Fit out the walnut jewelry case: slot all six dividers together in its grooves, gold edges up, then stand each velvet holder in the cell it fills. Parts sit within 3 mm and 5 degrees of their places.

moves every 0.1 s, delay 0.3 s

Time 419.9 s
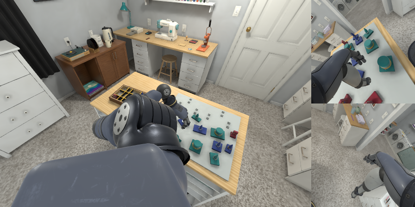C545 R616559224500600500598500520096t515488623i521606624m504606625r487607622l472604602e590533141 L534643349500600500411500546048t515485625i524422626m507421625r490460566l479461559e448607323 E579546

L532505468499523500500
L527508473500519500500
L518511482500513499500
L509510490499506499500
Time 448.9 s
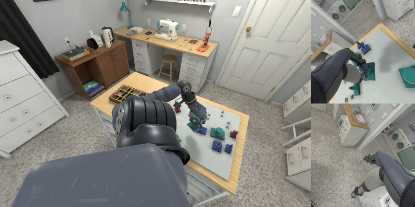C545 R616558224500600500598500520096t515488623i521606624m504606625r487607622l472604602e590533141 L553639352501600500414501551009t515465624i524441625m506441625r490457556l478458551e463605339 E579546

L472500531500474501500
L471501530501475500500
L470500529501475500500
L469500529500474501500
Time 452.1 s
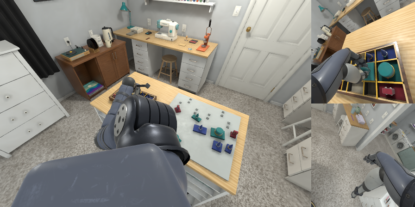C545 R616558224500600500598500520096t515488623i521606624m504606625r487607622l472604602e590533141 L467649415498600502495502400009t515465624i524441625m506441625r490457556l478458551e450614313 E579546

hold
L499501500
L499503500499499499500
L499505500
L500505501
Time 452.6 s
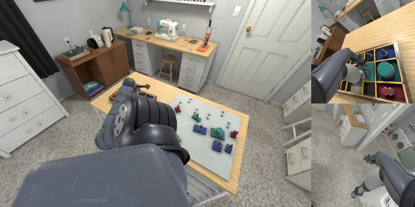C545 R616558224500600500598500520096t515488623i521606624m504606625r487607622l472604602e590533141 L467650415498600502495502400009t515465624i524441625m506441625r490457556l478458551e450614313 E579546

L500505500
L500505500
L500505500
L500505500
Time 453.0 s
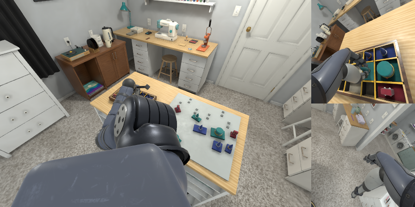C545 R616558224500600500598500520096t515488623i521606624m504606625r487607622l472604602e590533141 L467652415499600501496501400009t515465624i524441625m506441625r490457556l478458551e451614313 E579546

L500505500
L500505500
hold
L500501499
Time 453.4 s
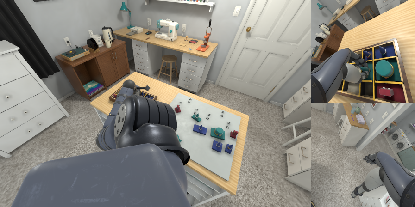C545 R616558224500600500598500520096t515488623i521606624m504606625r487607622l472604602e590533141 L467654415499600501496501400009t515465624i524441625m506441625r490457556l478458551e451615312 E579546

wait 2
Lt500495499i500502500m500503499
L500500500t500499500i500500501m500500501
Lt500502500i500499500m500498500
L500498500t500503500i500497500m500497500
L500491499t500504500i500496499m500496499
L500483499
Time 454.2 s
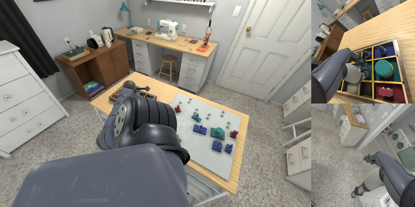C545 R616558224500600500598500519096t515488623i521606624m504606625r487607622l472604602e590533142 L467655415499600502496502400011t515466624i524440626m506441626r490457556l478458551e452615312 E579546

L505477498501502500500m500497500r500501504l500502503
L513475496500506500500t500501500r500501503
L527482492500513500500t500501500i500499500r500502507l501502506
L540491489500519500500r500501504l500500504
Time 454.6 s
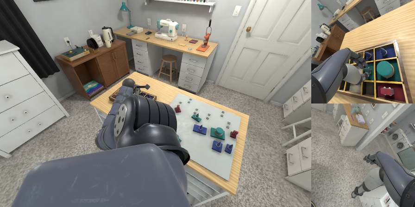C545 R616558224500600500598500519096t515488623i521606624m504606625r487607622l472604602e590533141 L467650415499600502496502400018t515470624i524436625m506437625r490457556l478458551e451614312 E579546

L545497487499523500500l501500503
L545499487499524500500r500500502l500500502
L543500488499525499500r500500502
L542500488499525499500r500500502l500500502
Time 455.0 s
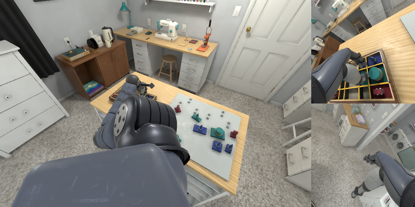C545 R616558224500600500598500519096t515488623i521606624m504606625r487607622l472604602e590533141 L481643411499600502474502403020t515471624i524435625m506435625r490459562l478460556e449613313 E579546

L541500488500524499500r500500502
L541500488500525499500
L542500488499525500500l501501501
L542500488499524500500
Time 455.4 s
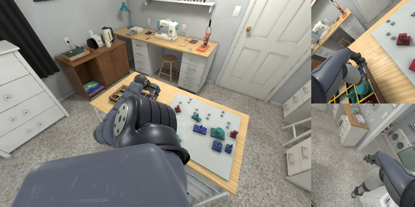C545 R616558224500600500598500520096t515488623i521606624m504606625r487607622l472604602e590533141 L500643406500600501440501420020t515471624i524435625m506435625r490459564l478460558e449611317 E579546

L543500488500524500500
L544500488500524500500
L544503488499523499500
L540507488499520499500
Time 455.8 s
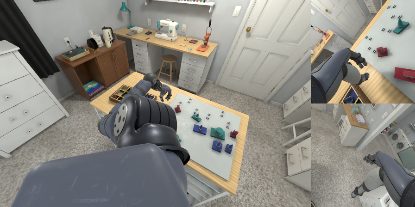C545 R616558224500600500598500520096t515488623i521606624m504606625r487607622l472604602e590533141 L518643401500600500415500447020t515471624i524435625m506435625r490459565l479461560e451608325 E579546

L529510491500513500500
L517511495500507500500
L507507498500503499500
L502503499500501499500
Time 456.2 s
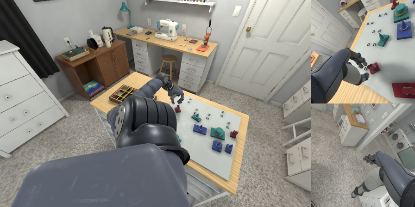C545 R616558224500600500598500519096t515488623i521606624m504606625r487607622l472604602e590533141 L536645396500600500403500477020t515471624i524435625m506435625r490459565l479461560e458606334 E579546

hold
hold
L500505500
L499511499
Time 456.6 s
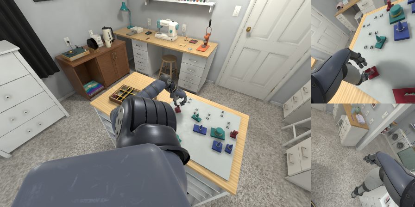C545 R616558224500600500598500519096t515488623i521606624m504606625r487607622l472604602e590533141 L540648395500600500402500481020t515471624i524435625m506435625r490459565l479461560e462607336 E579546

L499513499
L500511500
L500506500
hold
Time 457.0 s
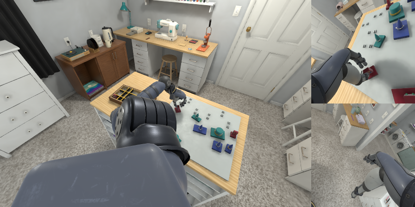C545 R616558224500600500598500519096t515488623i521606624m504606625r487607622l472604602e590533141 L539651395500600500402500481020t515471624i524435625m506435625r490459565l479461560e462607335 E579546

hold
Lt500496500i500503500m500504500
Li500504500m500505500
Lt500496500m500505500
Lt500496500i500504500m500505500
Lt500496500i500504500m500505500
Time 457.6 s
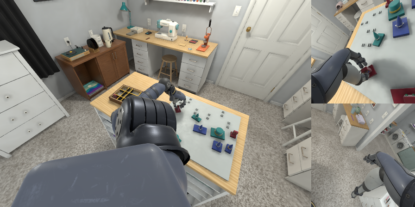C545 R616558224500600500598500519096t515488623i521606624m504606625r487607622l472604602e590533141 L539654395500600500402500481019t515470624i524436625m506436625r490459565l479461560e462608335 E579546

L500500500t500496500i500504500m500505500
Lt500499499i499500500m500501499
Lt500494498i499501499m500502498l500500499
Lt501490496i499503498m499504497r500500497l500500497
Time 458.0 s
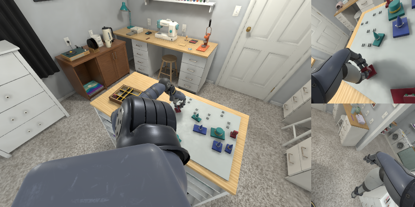C545 R616558224500600500598500520096t515488623i521606624m504606625r487607622l472604602e590533141 L539654395500600500402500481010t515466625i524440625m506442626r490459565l479461560e462608335 E579546

Lt501488496i499505498m499505497l501500497
Lt501489497r500500497
Lr500500497l501499497
Lm500505498
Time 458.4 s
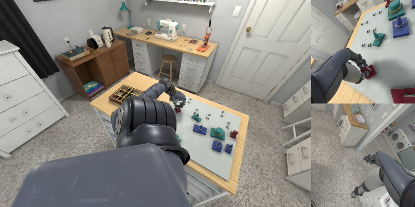C545 R616558224500600500598500520096t515488623i521606624m504606625r487607622l472604602e590533141 L539654395500600500402500481009t515465624i523441625m506442625r490459565l479461559e462608335 E579546

Lr500500497
Lr500500497l500500498
L499498500
L498491500
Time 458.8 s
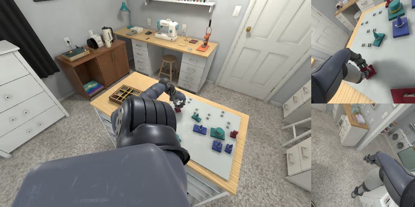C545 R616558224500600500598500520096t515488623i521606624m504606625r487607622l472604602e590533141 L539654395500600500402500481008t515464624i523441625m506442625r490459561l479460555e462608335 E579546

L493482500500498500500t500490497r499499498l500499498
L478475502500494500500
L462472504500490500500
L449476506500485500500
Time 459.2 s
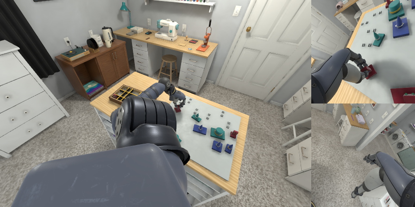C545 R616558224500600500598500520096t515488623i521606624m504606625r487607622l472604602e590533141 L539652395500600500402500481008t515464624i523441625m506442625r490460558l479460553e462608335 E579546

L442482507500482500500r500498499l500499499
L439489507500480500500
L439494508500479501500
L439498508500479501500
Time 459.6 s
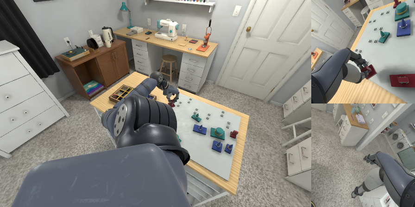C545 R616558224500600500598500520096t515488623i521606624m504606625r487607622l472604602e590533141 L524641396501600500406501466008t515464624i523441625m506442625r490459557l479459551e452605330 E579546

L439499507500479500500e487501474
L438500507500479500500e489501476
L439501507499480501500e490499481
L443506507500482501500e492498485
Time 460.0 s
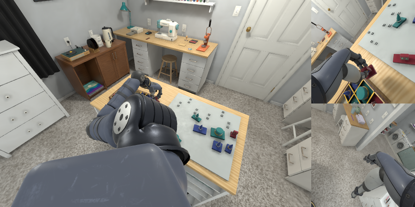C545 R616558224500600500598500520096t515488623i521606624m504606625r487607622l472604602e590533141 L497638400500600501421501439008t515464624i523441625m506442625r490457556l478458550e442605317 E579546

L450512506500486501500
L467517504500491500500
L484518502500496500500
L495512501
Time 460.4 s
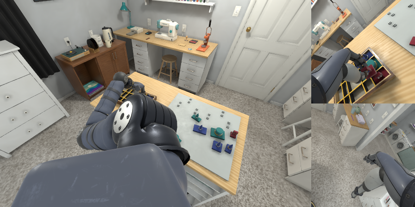C545 R616558224500600500598500520096t515488623i521606624m504606625r487607622l472604602e590533141 L471639402500600500442500418008t515464624i523441625m506442625r490457556l478458550e438605308 E579546

L499504500500499501500
hold
hold
L500502500500502500500
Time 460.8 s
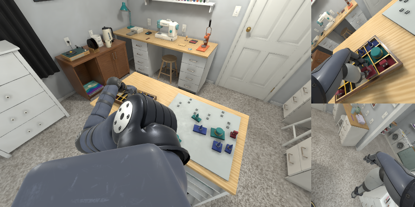C545 R616559224500600500598500519096t515488623i521606624m504606625r487607622l472604602e590533141 L461646403501600500449500414008t515464624i523441625m506442625r490457556l478458550e438606306 E579546

L501504501500503500500
L501505501
L500505500
L500504500
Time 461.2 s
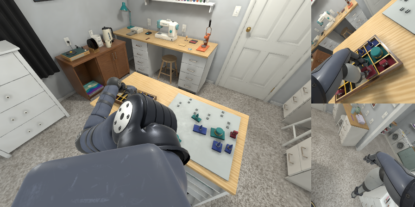C545 R616559224500600500598500519096t515488623i521606624m504606625r487607622l472604602e590533141 L461646404500600500449500414008t515464624i523441625m506442625r490457556l478458550e438606306 E579546

L500504500
hold
hold
hold
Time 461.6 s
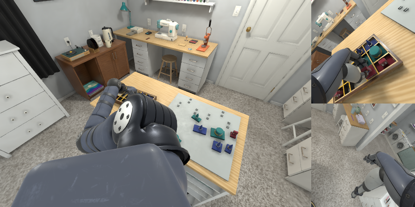C545 R616559224500600500598500519096t515488623i521606624m504606625r487607622l472604602e590533141 L461648404500600500448500415008t515464624i523441625m506442625r490457556l478458550e438606306 E579546

L500501499499500500500
L500504499
L500505500499500500500
L500505500
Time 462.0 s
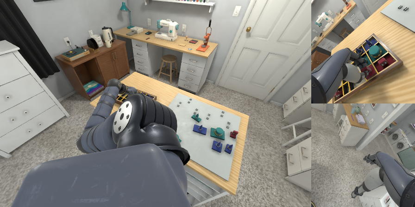C545 R616559224500600500598500520096t515488623i521606624m504606625r487607622l472604602e590533141 L461649404500600500448500415008t515464624i523441625m506442625r490457556l478458550e439607306 E579546

L500505500t499491497m500505498
L500506500
L500506500
L500505500
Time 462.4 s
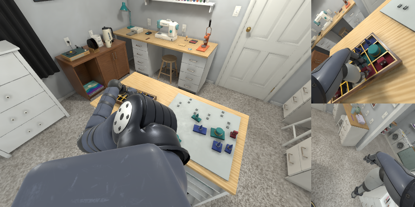C545 R616559224500600500598500520096t515488623i521606624m504606625r487607622l472604602e590533141 L461651404500600499448499415008t515464624i523441625m506442625r490457556l478458550e439607307 E579546

L500505499
L500504499
L500503500
hold
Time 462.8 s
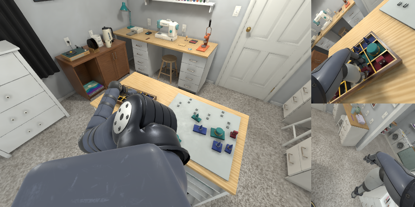C545 R616559224500600500598500520096t515488623i521606624m504606625r487607622l472604602e590533141 L461653404500600499448499415008t514464624i523441625m506442625r490457556l478458550e440608307 E579546

hold
hold
L500501500t500495498i500502499m500503499
L499500500t500499500i500499500m500500501
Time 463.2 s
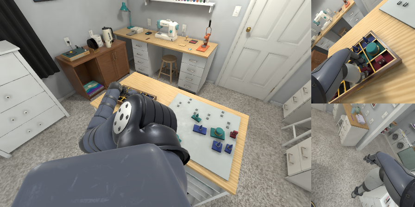C545 R616559224500600500598500520096t515488623i521606624m504606625r487607622l472604602e590533142 L461654404500600499448499415008t514465624i523441624m506442625r490457556l478458550e440608307 E579546

Lt500501500i500498500m500498500
L500498500t500503500i500497500m500497500
L500489499t500504500i500496500m500496499
L502480498
L515475493t500503500m500496500r500501502l500501501
L530474486t501502500r500502506l501502505
L543480480r500501504l500502504
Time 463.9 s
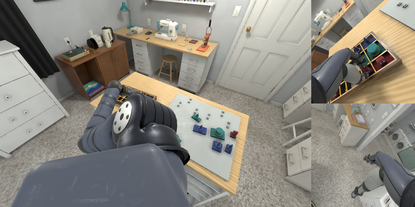C545 R616559224500600500598500519096t515488623i521606624m504606625r487607622l472604602e590533141 L461651403500600499448499415015t514468624i523437625m507438625r490457556l478458550e439607306 E579546

L552487476r500503504l501501506
L555494475r500502504e514516492
L556498474i500499500l501500504
L556499474l500500502
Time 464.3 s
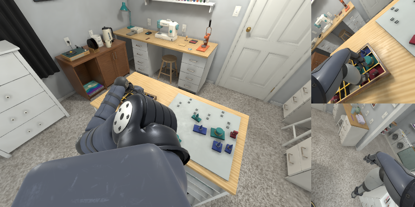C545 R616559224500600500598500519096t515488623i521606624m504606625r487607622l472604602e590533141 L476642397500600499448499415020t515471624i523436625m507435625r490459561l478460555e439607304 E579546

L556500474500501499500r500499502
L556500474l500500501
L556500474
L556500474500500500500
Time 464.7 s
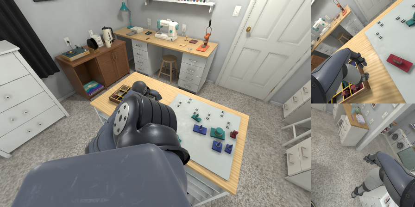C545 R616558224500600500598500519096t515488623i521606624m504606625r487607622l472604602e590533141 L500640385500600499448499415020t515471624i523435625m507435625r490461564l479461559e445614302 E579546

L556500475
L556499475
L556499474500501500500
L556500474e542514502
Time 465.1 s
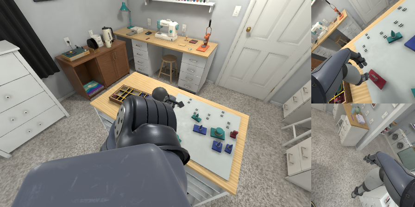C545 R616558224500600500598500519096t515488623i521606624m504606625r487607622l472604602e590533141 L525640374500600499448500415020t515471624i523435625m507435625r490460566l478461560e456621303 E579546

L555501474e544512500
L552504475500500500500
L547507478
L534510484e519502502
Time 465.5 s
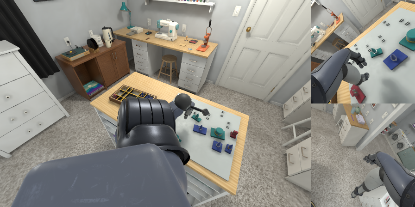C545 R616558224500600500598500519096t515488623i521606624m504606625r487607622l472604602e590533141 L550640363500600500447500415020t515471624i523435625m507435625r490460566l478461560e473627305 E579546

L519512491e506500502
L507508496e501500500
L502503499
hold
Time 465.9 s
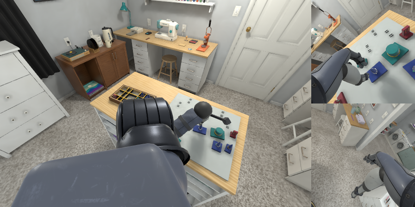C545 R616559224500600500598500519096t515488623i521606624m504606625r487607622l472604602e590533142 L567644355499600500447500415020t515471624i523435625m507435625r490460566l478461560e487630305 E579546

hold
L500506500
L499512499
L499516499
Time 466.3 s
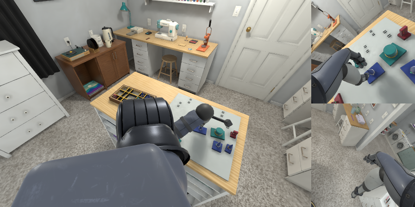C545 R616559224500600500598500520096t515488623i521606624m504606625r487607622l472604602e590533141 L569645355500600500447500415020t515471624i523435625m507435625r490460566l478461560e488630305 E579546

L500517500501500500500e490499501
L500515500e491498504
L500511500
L500506500
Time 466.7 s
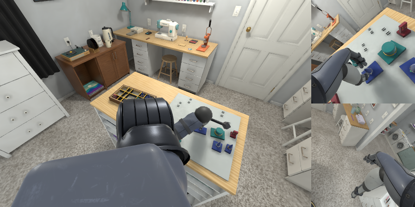C545 R616559224500600500598500519096t515488623i521606624m504606625r487607622l472604602e590533141 L569651354500600500447500415020t515471624i523435625m507435625r490460566l478461560e487630304 E579546

hold
hold
hold
Lt500496500i500503500m500505500
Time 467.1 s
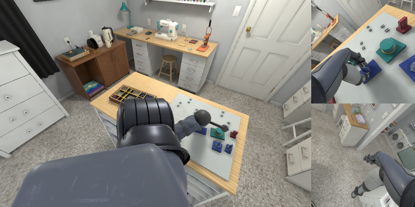C545 R616559224500600500598500519096t515488623i521606624m504606625r487607622l472604602e590533141 L569655354500600501447500415020t515471624i523435625m507435625r490460566l478461560e484630304 E579546

hold
Lt500496500m500505500
Lt500496500i500503501m500505500
Lm500505500
Lt500501500i500504500m499500500
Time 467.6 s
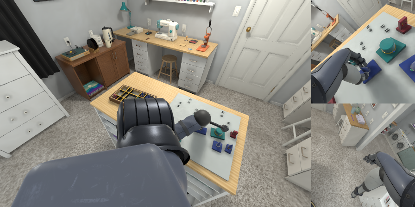C545 R616559224500600500598500519096t515488623i521606624m504606625r487607622l472604602e590533141 L569655354500600501447500415014t515468624i523438625m507439625r490460566l478461560e484630304 E579546

Li500504500m500499500
Lt500495499i500502499m500503499
Lt501489497i500503499m500506498r500500497l500500498
Lt500492498i500501499m500504499l501500497
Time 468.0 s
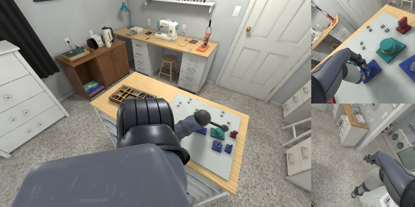C545 R616559224500600500598500520096t515488623i521606624m504606625r487607622l472604602e590533141 L569655354500600501447500415012t515467625i523440626m506441626r490460566l478461560e484630304 E579546

Li499503499r500500497
Lt500493498m500504498r500500497l501499498
Lt501492498i499504499r500500497l500500498
Ll500500498
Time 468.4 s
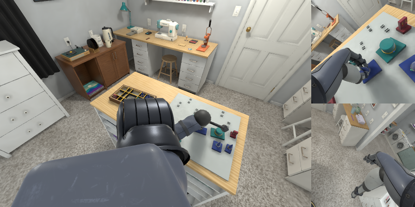C545 R616559224500600500598500520096t515488623i521606624m504606625r487607622l472604602e590533141 L569655354500600501447500415009t515466624i524440626m506442626r490460563l479461557e484630304 E579546

Lr500500497l500500498
L499495501
L497486501t500492498r500499498l500499498
L490478507
L478472517
L466472526500501500500r500499499l500499498
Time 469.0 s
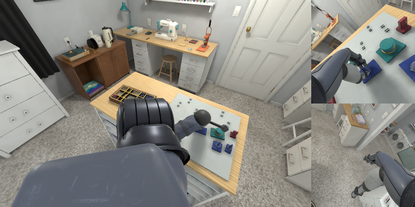C545 R616559224500600500598500520096t515488623i521606624m504606625r487607622l472604602e590533141 L569654355500600500447500415009t516466624i524440626m507443625r490460559l479460554e484630305 E579546

L458477532
L454483535500501500500
L453487536500501500500r499499499
L452491536500501500500t500490497i499505498
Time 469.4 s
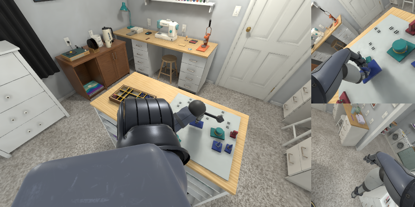C545 R616559224500600500598500520096t515488623i521606624m504606625r487607622l472604602e590533142 L560643361500600501447501415009t516466624i524440626m507443625r490459558l478459552e479627310 E579546

L452494536t500489497m499505498r499499499
L452497537500501501500t501489496i499506498r500499499
L451499537
L451500537501501500500
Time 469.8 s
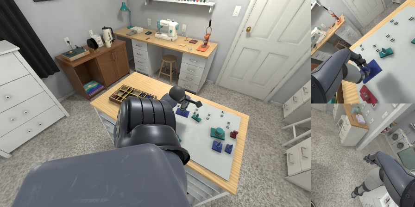C545 R616559224500600500598500520096t515488623i521606624m504606625r487607622l472604602e590533141 L539637376500600500445501416009t515466624i524440626m507443625r490458557l478458551e466622314 E579546

L451500537501501500500
L452500536500501500500
L452500536500501500500
L452500537
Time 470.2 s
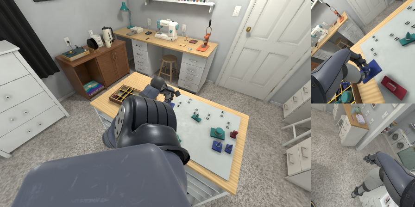C545 R616559224500600500598500520096t515488623i521606624m504606625r487607622l472604602e590533141 L518636392500600500444500417008t515465624i524440625m506443625r490457556l478458551e455616316 E579546

L451500537501501501500
L451500536
L452500536500501500500
L452499537500501500500
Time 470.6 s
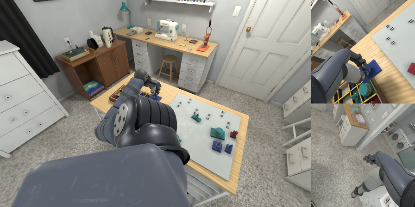C545 R616559224500600500598500520096t515488623i521606624m504606625r487607622l472604602e590533141 L496636409500600500442500418008t515465624i524440625m506443625r490457556l478458551e449609321 E579546

L452500536
L457506532501501501500
L465515526
L477521517
